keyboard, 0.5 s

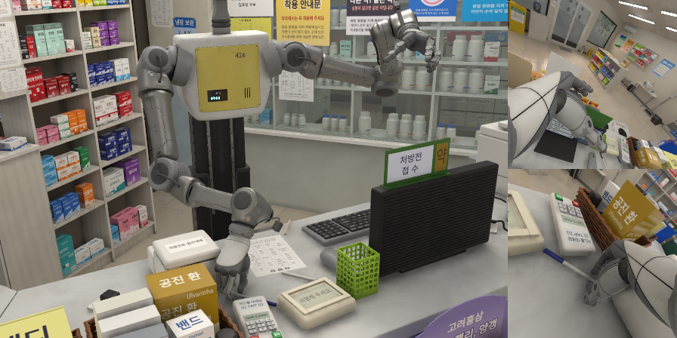R -69 729 1098, 0 100 -1, -46 -1 -89, 9, tips 17 32 122, 18 69 123, 7 47 80, -11 43 71. L 420 199 1427, -60 44 -67, -76 -4 65, 104, tips 9 10 133, 25 -112 135, 7 -113 135, -11 -113 131. Camera 732, -1 34 94, 100 4 0

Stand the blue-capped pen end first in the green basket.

R> r1 x9 thumb 2 7 0 index 1 -8 0
